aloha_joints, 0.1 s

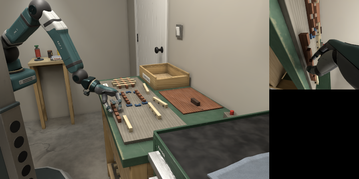R joints 90 46 111 -37 -50, 48 -629 33, -46 -50 -74, 62 -77 14, 13, tips 15 27 124, 15 67 125, 6 43 74. Torso joints 662. Base. Camera -796 -1056 465, 88 34 -34, 35 -94 -4
[1.564, 0.808, 1.930, -0.638, -0.874, 0.13, 0.015, 0.027, 0.124, 0.015, 0.067, 0.125, 0.006, 0.043, 0.074, 0.662, 0.000, 0.000, 0.000]

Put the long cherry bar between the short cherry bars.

[1.564, 0.808, 1.931, -0.638, -0.874, 0.11, 0.015, 0.030, 0.124, 0.015, 0.064, 0.125, 0.006, 0.043, 0.074, 0.662, 0.000, 0.000, -0.001]
